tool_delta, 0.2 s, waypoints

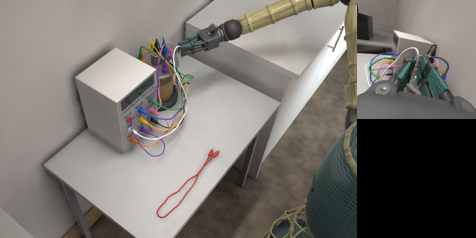R 39 987 1210, -89 7 -46, -46 2 89, 12. Base. Camera 1283, 1 76 65, 100 -2 0

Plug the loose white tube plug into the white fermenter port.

R501506525496508498488 B500500499
